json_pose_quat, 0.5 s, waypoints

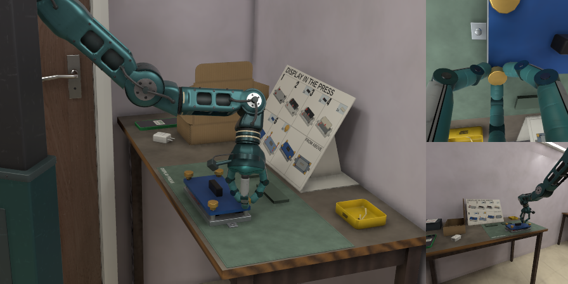R 264 -450 57, 14 2 -99, 98 14 14, 19, tips 0 -18 152, 15 9 152, -16 9 152. Base. Camera -1162 -755 731, 91 25 -34, 27 -96 2
{"arm": {"position": [0.264, -0.450, 0.057], "rotation": [0.049, 0.652, 0.755, 0.052], "gripper": 0.019, "thumb": [0.000, -0.018, 0.152], "index": [0.015, 0.009, 0.152], "middle": [-0.016, 0.009, 0.152]}, "base": [0.000, 0.000, 0.000]}

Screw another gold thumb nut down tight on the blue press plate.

{"arm": {"position": [0.264, -0.450, 0.058], "rotation": [0.068, 0.968, 0.242, 0.018], "gripper": 0.005, "thumb": [0.000, 0.002, 0.142], "index": [-0.008, -0.005, 0.137], "middle": [0.006, -0.003, 0.138]}}
